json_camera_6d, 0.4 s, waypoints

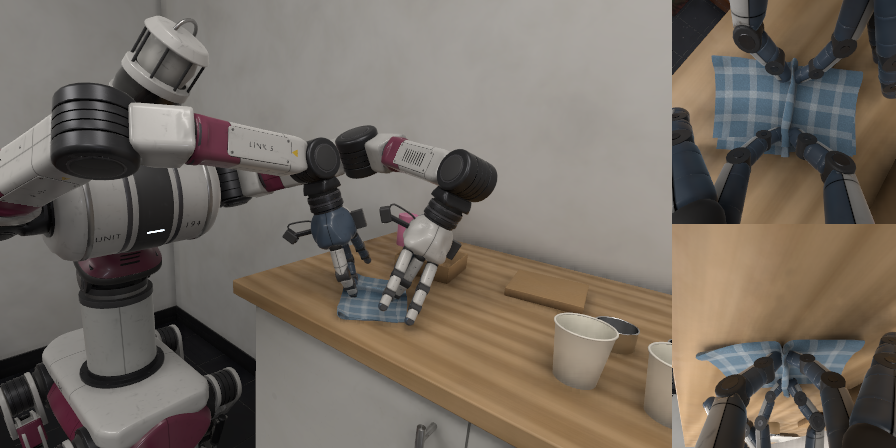R 29 111 746, 29 94 20, 15 -25 96, 1, tips 0 -10 146, 23 102 130, 0 9 148, -23 101 131. L 105 119 731, -46 84 29, 15 -25 96, 1, tips 0 13 146, 23 -101 131, 0 -5 148, -23 -101 131. Camera 315, 5 -97 -25
{"right": {"position": [0.029, 0.111, 0.746], "rotation": [-0.943, 0.252, 0.217, 0.153, -0.249, 0.956], "gripper": 0.001, "thumb": [0.000, -0.010, 0.146], "index": [0.023, 0.102, 0.130], "middle": [0.000, 0.009, 0.148], "ring": [-0.023, 0.101, 0.131]}, "left": {"position": [0.105, 0.119, 0.731], "rotation": [-0.877, -0.481, 0.013, 0.150, -0.247, 0.957], "gripper": 0.001, "thumb": [0.000, 0.013, 0.146], "index": [0.023, -0.101, 0.131], "middle": [0.000, -0.005, 0.148], "ring": [-0.023, -0.101, 0.131]}}

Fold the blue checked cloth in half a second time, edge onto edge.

{"right": {"position": [0.030, 0.107, 0.745], "rotation": [-0.943, 0.251, 0.217, 0.154, -0.249, 0.956], "gripper": 0.000, "thumb": [0.000, 0.000, 0.142], "index": [0.023, 0.092, 0.139], "middle": [0.000, -0.005, 0.142], "ring": [-0.023, 0.090, 0.139]}, "left": {"position": [0.105, 0.116, 0.730], "rotation": [-0.876, -0.481, 0.014, 0.150, -0.246, 0.958], "gripper": 0.000, "thumb": [0.000, 0.002, 0.142], "index": [0.023, -0.090, 0.139], "middle": [0.000, 0.009, 0.141], "ring": [-0.023, -0.090, 0.139]}}
